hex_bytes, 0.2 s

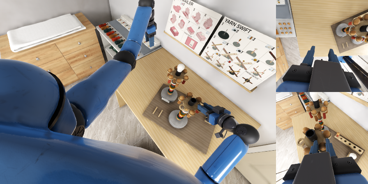R 359 599 280, -24 57 78, 96 0 30, 27. L 77 482 689, 16 98 7, 39 0 -92, 48. Base. Camera 920, 0 85 53, 100 0 0

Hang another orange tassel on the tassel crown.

7C98028327F57FB7EB96B8008008008008008007D5800800800
